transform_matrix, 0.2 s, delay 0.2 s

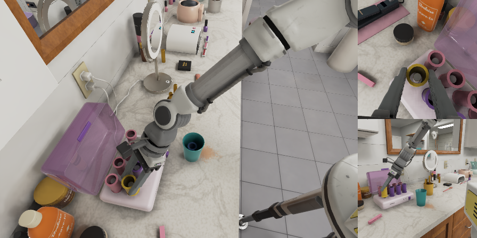R 440 514 976, -1 58 -81, 100 0 0, 39. Camera 223 501 1484, 51 -34 -79, -54 -84 1
matrix: -0.001 1.000 -0.006 0.440 0.813 0.004 0.583 0.514 0.583 -0.004 -0.813 0.976; gripper: 0.039

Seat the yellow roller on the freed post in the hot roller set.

matrix: -0.001 1.000 -0.004 0.440 0.812 0.003 0.583 0.513 0.583 -0.003 -0.812 0.962; gripper: 0.000
